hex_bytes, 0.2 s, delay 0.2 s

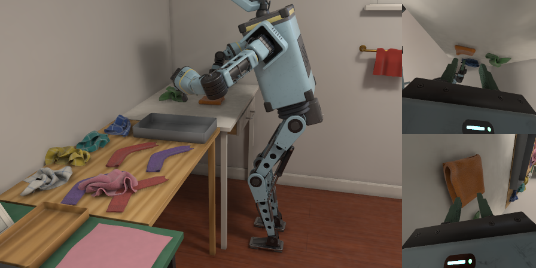R 66 622 2471, -23 72 -65, -17 -69 -71, 36. L -62 556 2073, 25 58 77, -95 0 31, 49. Base. Camera 1489, -1 36 93, 100 2 0

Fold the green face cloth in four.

7FA7FD7F6800800800AB28008008008008008008CD800800800
